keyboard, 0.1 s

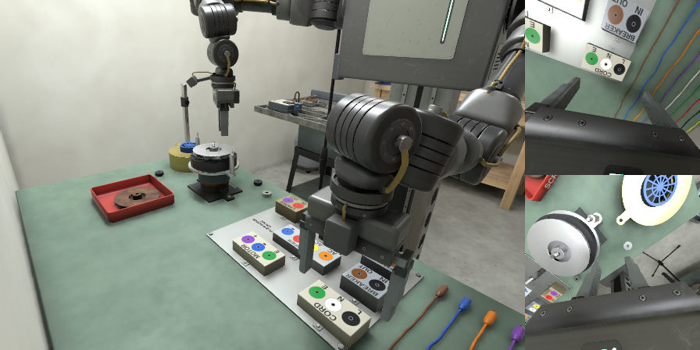R -107 243 886, -1 100 0, -24 0 97, 44. L 118 293 319, 0 100 0, 74 0 -67, 110. Base. Camera 1253, 1 40 92, 100 -3 0

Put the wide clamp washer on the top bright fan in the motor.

R> d1 f21 w12 q3
